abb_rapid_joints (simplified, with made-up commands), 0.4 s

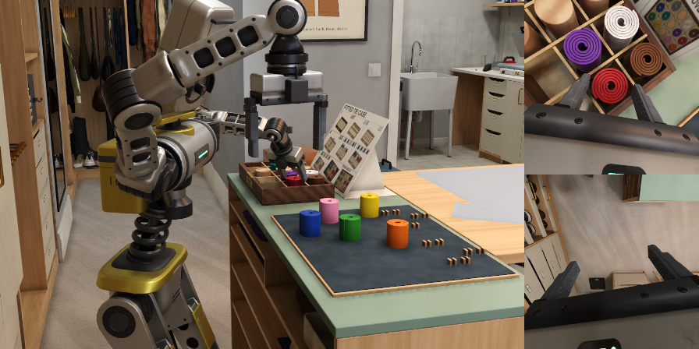R joints 163 50 -140 72 -56 115 -116, 378 -413 391, 0 0 -100, 81 59 0, 110. L joints 87 120 -93 126 -126 76 78, 254 587 82, 22 51 -83, 92 -40 0, 67. Torso joints 425. Base. Camera 532 -1431 602, -18 95 -24, 98 19 -1
T_ROB_R: MoveAbsJ [163.0,50.2,-139.8,72.2,-55.8,115.1,-115.8], v10, fine, tool0;
T_ROB_R: g_MoveTo 110.0;
T_ROB_L: MoveAbsJ [87.3,119.6,-93.5,125.6,-125.6,75.8,78.3], v10, fine, tool0;
T_ROB_L: g_MoveTo 67.0;
Set_torso [425.5];
Set_base [0.0,0.0,0.0];

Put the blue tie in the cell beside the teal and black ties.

T_ROB_R: MoveAbsJ [163.0,50.2,-139.8,72.3,-55.8,115.1,-115.8], v10, fine, tool0;
T_ROB_L: MoveAbsJ [87.3,110.5,-86.0,128.4,-120.4,84.9,81.3], v200, fine, tool0;
T_ROB_L: g_MoveTo 70.0;
